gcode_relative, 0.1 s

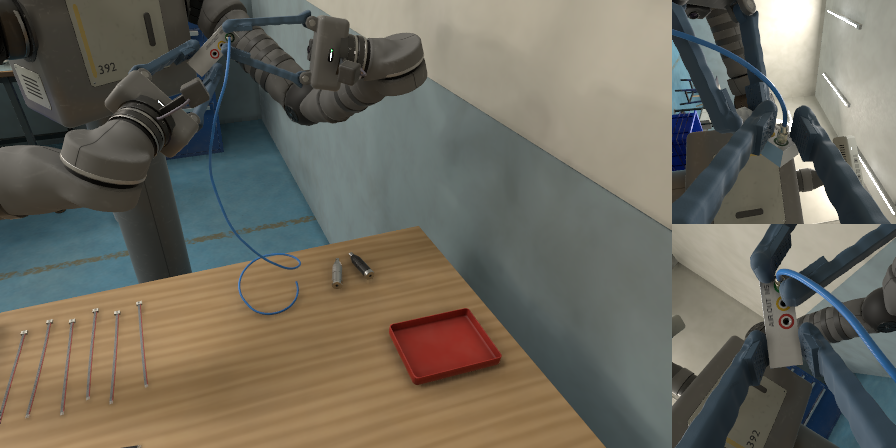R 428 -70 1200, -42 89 18, 54 40 -74, 27. L 466 -39 1234, -68 -72 17, -2 25 97, 14. Camera 989 -478 1397, -49 65 -59, 79 61 1

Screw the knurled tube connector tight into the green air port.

T1 G91 G1 X-0.8 Y-0.5 Z1.1 A-1.2 B1.2 C-0.2 S0.2
T2 G91 G1 X0.2 Y-0.1 Z0.6 A1.5 B-1.1 C0.3 S0.0
